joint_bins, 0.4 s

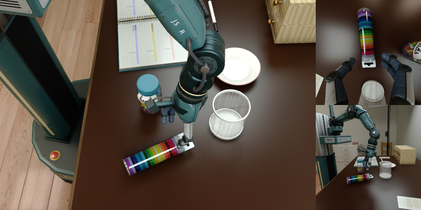R joints 39 -23 69 75 -25 47 -121, 498 -256 90, -22 -26 -94, -57 82 -9, 56, tips 0 -35 123, 10 35 123, -10 35 123. Torso joints 792. Camera 569 -546 724, -17 48 -86, 97 23 -6

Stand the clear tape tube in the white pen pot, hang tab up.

128 128 133 127 122 123 129 160 128 128 128 128 128 128 128 128 128 128
